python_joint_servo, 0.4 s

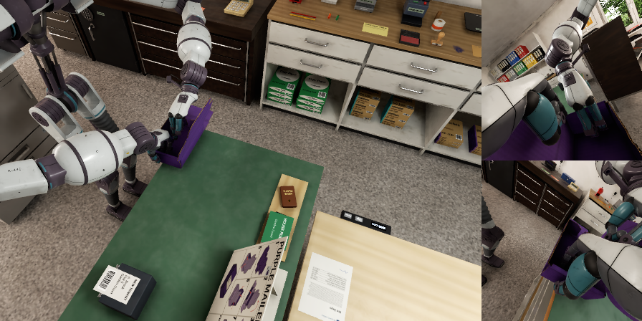R joints 79 54 -100 117 83 -42 -31, 467 -98 872, -1 -5 -100, 1 100 -5, 31, tips 22 32 153, 29 83 154, 5 84 154. L joints 66 48 -82 114 98 -22 -37, 529 -47 964, 6 -47 -88, -19 86 -47, 0, tips 30 -54 100, 26 -59 154, 8 -55 93. Torso joints 553. Base. Camera 1019 -703 1879, -19 56 -81, 93 36 3
right.servo_j([1.380, 0.937, -1.743, 2.044, 1.456, -0.733, -0.546])
right.gripper.move(0.031)
right.move_thumb(0.022, 0.032, 0.153)
right.move_index(0.029, 0.083, 0.154)
right.move_middle(0.005, 0.084, 0.154)
left.servo_j([1.158, 0.842, -1.433, 1.984, 1.710, -0.392, -0.650])
left.gripper.move(0.000)
left.move_thumb(0.030, -0.054, 0.100)
left.move_index(0.026, -0.059, 0.154)
left.move_middle(0.008, -0.055, 0.093)
torso.move(0.553)
base.move(0.000, 0.000, 0.000)

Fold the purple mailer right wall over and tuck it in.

right.servo_j([1.376, 0.934, -1.745, 2.043, 1.450, -0.731, -0.542])
right.gripper.move(0.029)
right.move_thumb(0.022, 0.034, 0.153)
right.move_index(0.030, 0.083, 0.155)
right.move_middle(0.006, 0.084, 0.155)
left.servo_j([1.154, 0.844, -1.432, 1.984, 1.713, -0.392, -0.655])
left.move_thumb(0.029, -0.055, 0.100)
left.move_middle(0.008, -0.054, 0.093)
